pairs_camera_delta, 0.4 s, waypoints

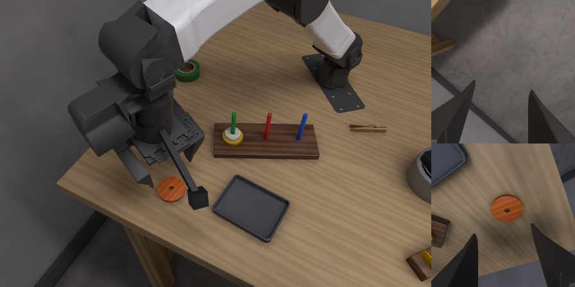R -76 44 578, -13 40 91, -77 53 -35, 75. L 84 304 301, 1 60 80, 22 78 -59, 75. Camera 534, 1 -62 -79

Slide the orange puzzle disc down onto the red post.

R: position x=+0 y=+24 z=+19 rotation rx=-1.1 ry=-0.6 rz=+1.1 grip=-9
